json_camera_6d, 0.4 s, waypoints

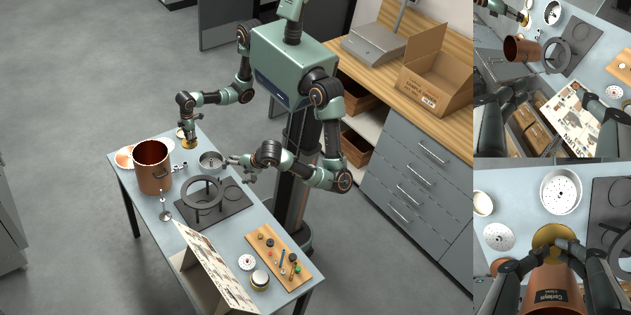R -230 -88 1944, -3 69 73, 54 62 -57, 6, tips 0 -11 145, 12 12 146, -12 13 146. L -3 59 1531, -50 31 81, 73 66 19, 76, tips 0 47 146, 12 -46 147, -12 -46 147. Base. Camera 2363, 3 -69 -73
{"right": {"position": [-0.230, -0.088, 1.944], "rotation": [0.840, -0.378, 0.389, 0.542, 0.620, -0.567], "gripper": 0.006, "thumb": [0.000, -0.011, 0.145], "index": [0.012, 0.012, 0.146], "middle": [-0.012, 0.013, 0.146]}, "left": {"position": [-0.003, 0.059, 1.531], "rotation": [0.476, -0.682, 0.555, 0.725, 0.662, 0.190], "gripper": 0.076, "thumb": [0.000, 0.047, 0.146], "index": [0.012, -0.046, 0.147], "middle": [-0.012, -0.046, 0.147]}, "base": [0.000, 0.000, 0.000]}

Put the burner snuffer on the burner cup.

{"right": {"position": [-0.230, -0.088, 1.944], "rotation": [0.840, -0.378, 0.389, 0.542, 0.621, -0.566], "gripper": 0.000, "thumb": [0.000, 0.001, 0.140], "index": [0.012, 0.003, 0.142], "middle": [-0.012, 0.004, 0.143]}, "left": {"position": [-0.004, 0.059, 1.531], "rotation": [0.476, -0.682, 0.555, 0.725, 0.662, 0.191], "gripper": 0.077, "thumb": [0.000, 0.047, 0.146], "index": [0.012, -0.046, 0.147], "middle": [-0.012, -0.046, 0.147]}, "base": [0.004, 0.030, 0.104]}
